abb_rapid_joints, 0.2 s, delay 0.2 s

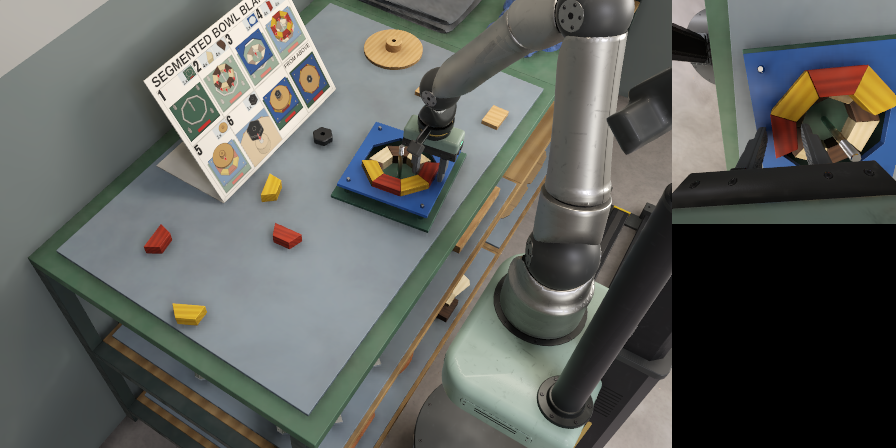R joints 61 20 36 132 -21 33 74, 361 -169 69, 0 1 -100, 99 13 0, 44. Torso joints 496. Camera -18 739 1162, 34 -50 -80, -84 -55 -1
MoveAbsJ [60.6,19.9,36.4,132.2,-20.9,33.5,74.4], vmax, fine, tool0;
g_MoveTo 43.5;
Set_torso [496.0];

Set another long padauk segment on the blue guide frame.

MoveAbsJ [62.0,18.0,37.8,131.8,-18.7,35.4,72.4], vmax, fine, tool0;
g_MoveTo 43.7;
